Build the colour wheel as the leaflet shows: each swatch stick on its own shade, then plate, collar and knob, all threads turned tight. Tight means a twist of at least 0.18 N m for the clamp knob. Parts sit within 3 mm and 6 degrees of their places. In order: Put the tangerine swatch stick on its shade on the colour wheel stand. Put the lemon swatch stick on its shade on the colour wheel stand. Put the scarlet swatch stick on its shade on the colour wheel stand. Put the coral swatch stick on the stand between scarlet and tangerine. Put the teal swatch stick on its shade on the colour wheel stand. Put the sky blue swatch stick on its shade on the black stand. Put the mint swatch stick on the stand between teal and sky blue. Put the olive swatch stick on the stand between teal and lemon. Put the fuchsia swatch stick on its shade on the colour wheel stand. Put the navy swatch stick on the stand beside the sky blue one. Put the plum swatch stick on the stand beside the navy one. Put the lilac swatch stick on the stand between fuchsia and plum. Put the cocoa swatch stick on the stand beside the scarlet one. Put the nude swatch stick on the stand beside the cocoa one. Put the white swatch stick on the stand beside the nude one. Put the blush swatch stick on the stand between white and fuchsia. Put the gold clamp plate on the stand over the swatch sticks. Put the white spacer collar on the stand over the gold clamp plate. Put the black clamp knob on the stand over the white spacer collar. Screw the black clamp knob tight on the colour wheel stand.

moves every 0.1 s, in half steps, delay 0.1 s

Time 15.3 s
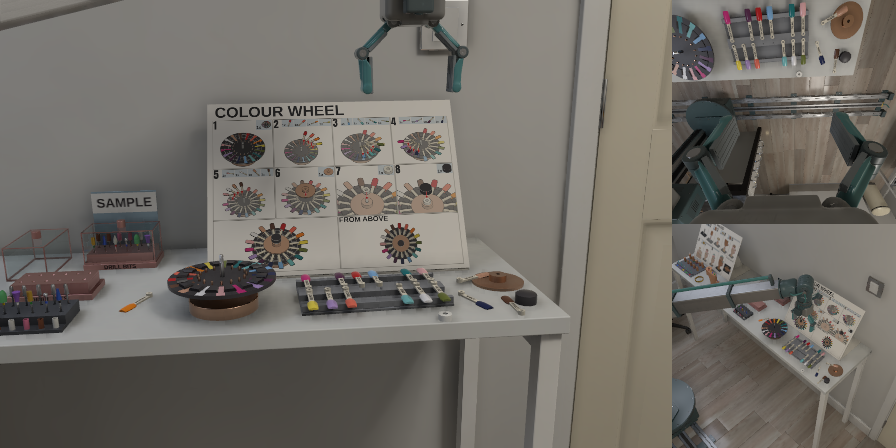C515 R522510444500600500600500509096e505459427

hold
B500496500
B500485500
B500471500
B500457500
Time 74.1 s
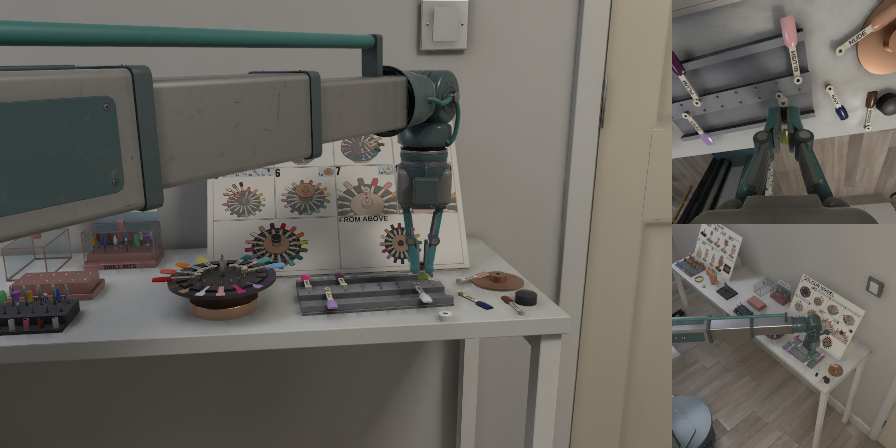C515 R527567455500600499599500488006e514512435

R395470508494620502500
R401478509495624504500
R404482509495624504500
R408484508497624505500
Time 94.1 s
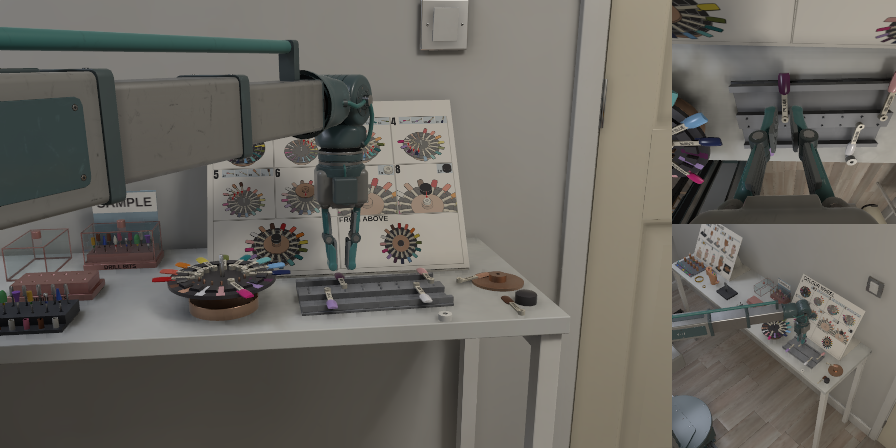C515 R501570463500600500599500513013e489513441

hold
hold
R500510500
R501520502
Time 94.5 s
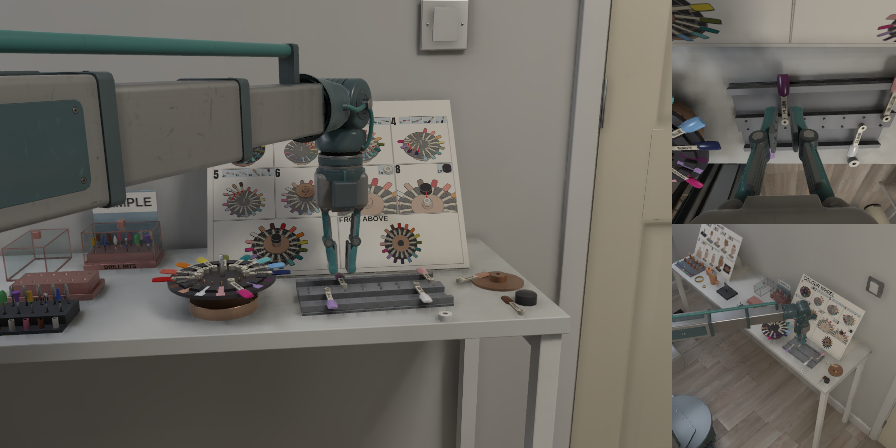C515 R501571463500600500599500513013e489514441

R501526502
R500526500
R500518500
R500510500
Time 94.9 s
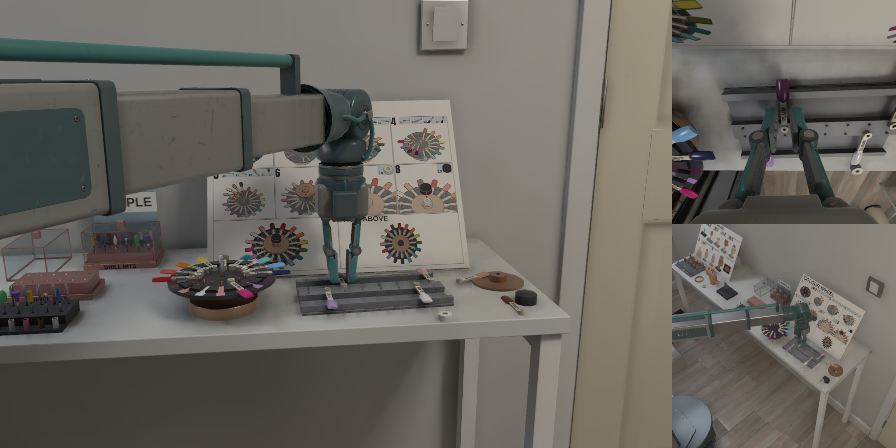C515 R501575463500600500599500513013e489517441

hold
R500502500
R500502500500500500493
hold
hold
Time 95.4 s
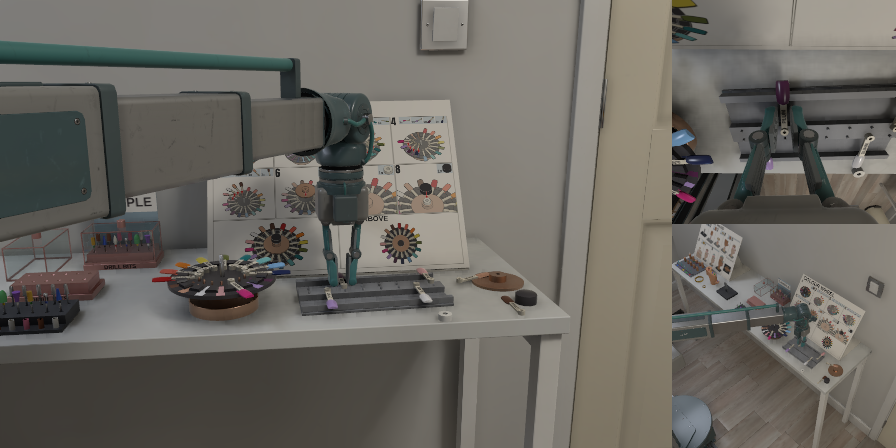C515 R501575463500600500599500513013e489518441

hold
hold
hold
R500500500500500500497
hold
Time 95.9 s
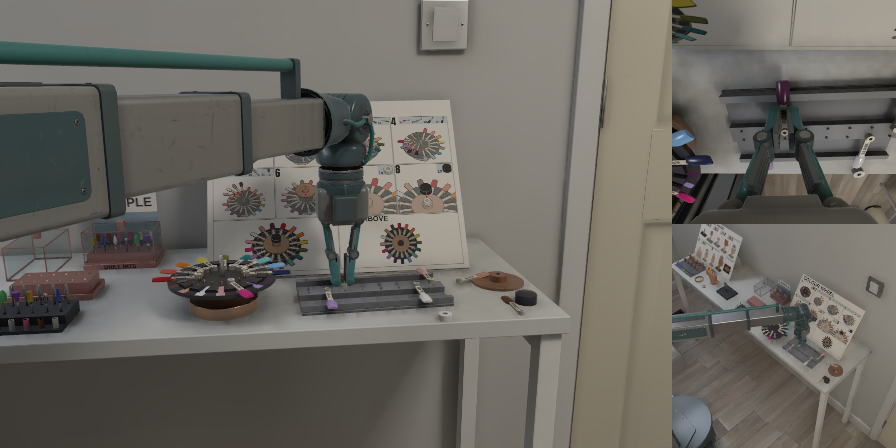C515 R501576463500600500599500513006e489518441

hold
R500488500500502500500
R497474500500506500500
R486454493503528500500
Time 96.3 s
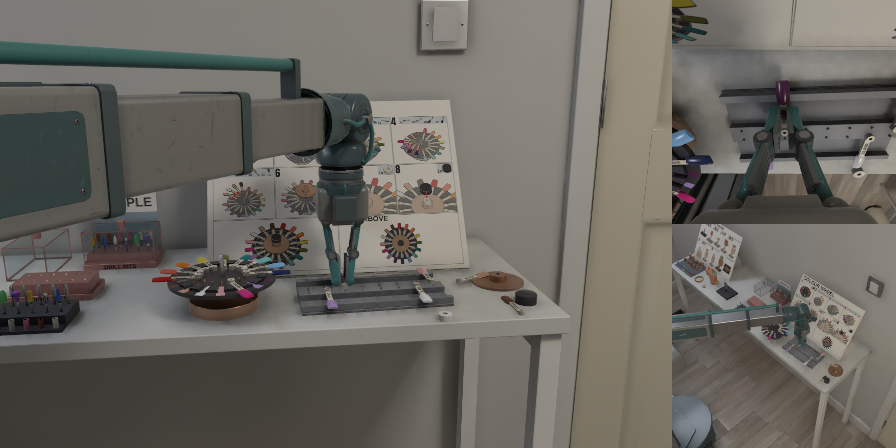C515 R501575463500600500599500513006e489517441

R475442485504554499500
R460440476506584498500
R446448469506606498500
R441456466507620496500
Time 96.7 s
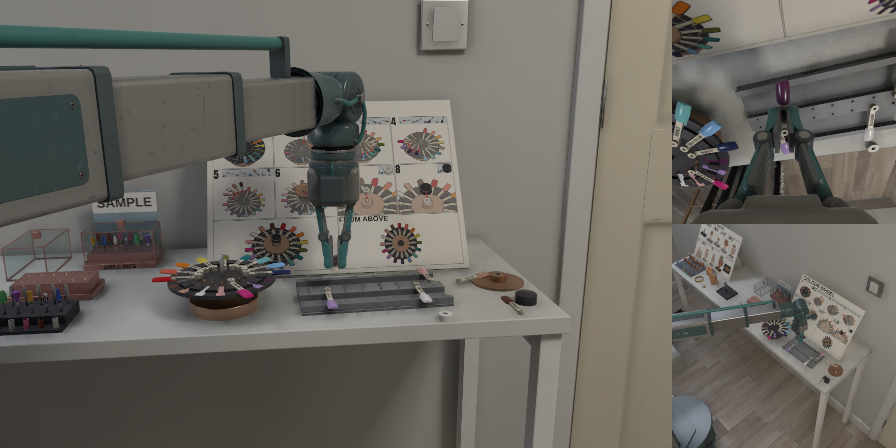C515 R497567462501600502599500488006e486511438

R440466464509626495500
R438472465508628494500
R438476465508628494500
R436480462505628493500
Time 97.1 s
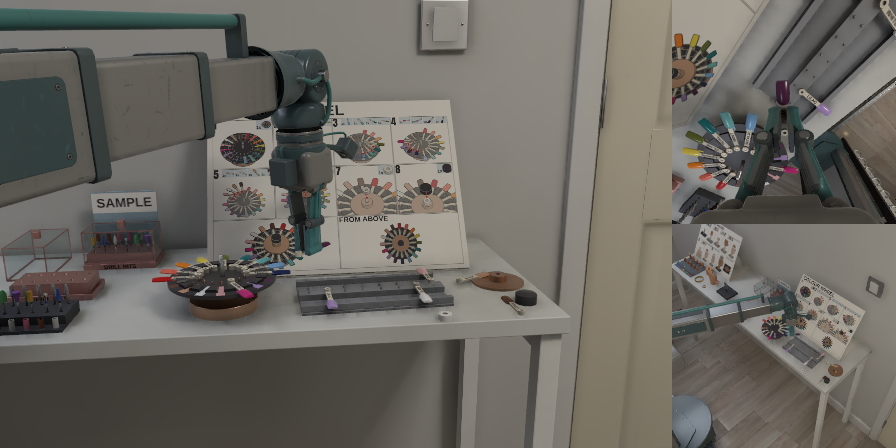C515 R486560455506600504562499422006e471504429

R433486459504626492500
R434502461502614493500
R440518464501598494500
R459530474499568496500
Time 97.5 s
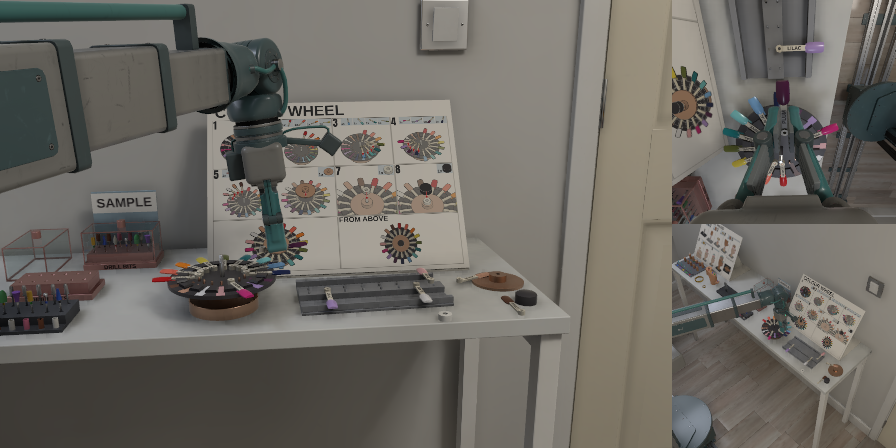C515 R475559449512599500499500400006e459504425

R477534485500540497500
R491526495
R497514500500506500500
hold
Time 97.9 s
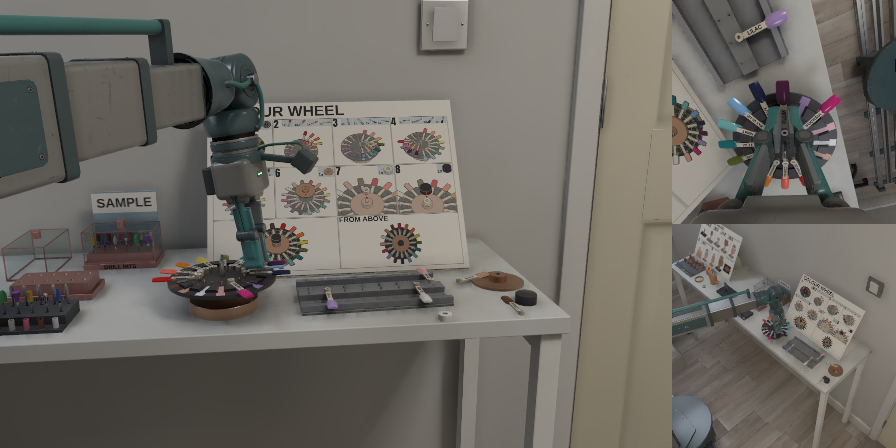C515 R471563447514599497476500403006e456508425

hold
hold
R502504499
R502510499
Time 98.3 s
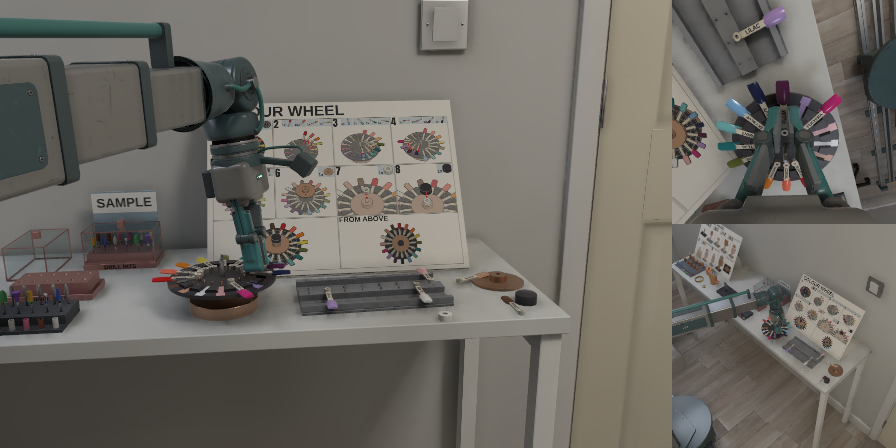C515 R471564447513599497475500403006e456508425

R502514499
R500514500
R500512500
R500508500500502500507
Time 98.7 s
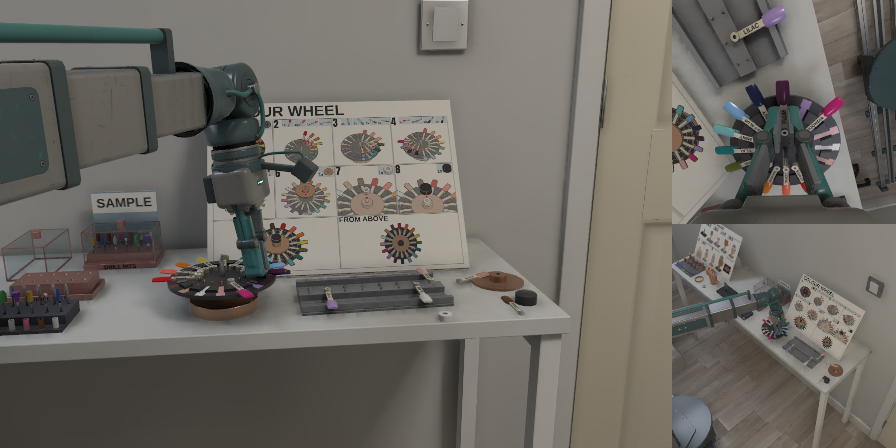C515 R472566447513599497476500403006e456510425

hold
hold
hold
hold
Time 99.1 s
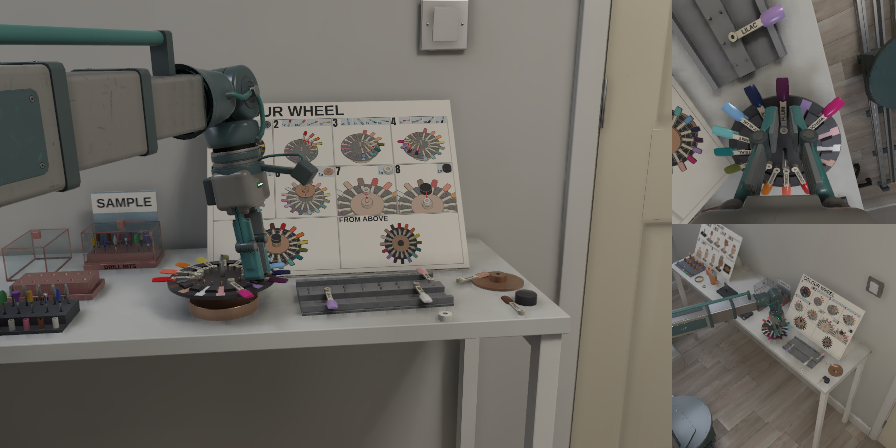C515 R471566446513599496475500403013e456510425

hold
R501490502
R504478502500506500500
R523472502501526502500
R545476505502552506500
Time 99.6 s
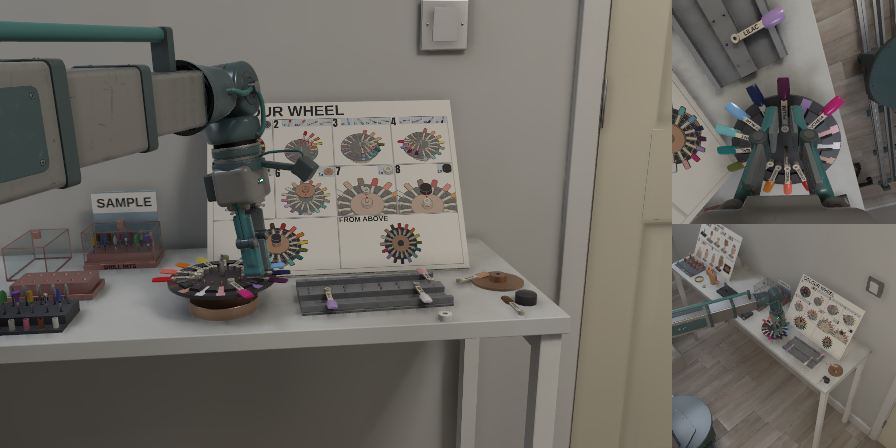C515 R472564447513599496471500404013e457508425

R565488507505582509500
R574500509506602511500
R577510509509616511500
R577518509510618510500
